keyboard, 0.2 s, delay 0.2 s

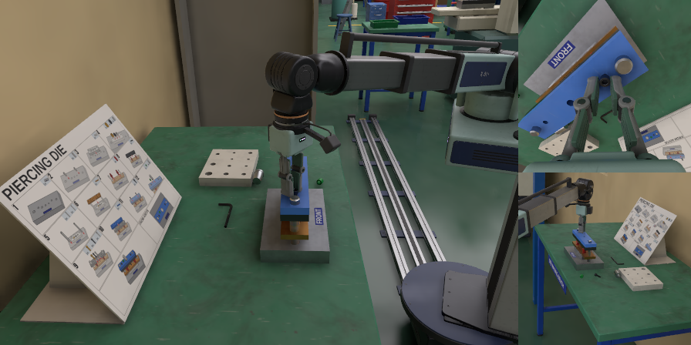R 49 410 718, 0 100 0, -69 0 -73, 14. Base. Camera 556, -2 46 89, 100 4 0

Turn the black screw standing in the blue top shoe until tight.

> d3 w1 e24 x14
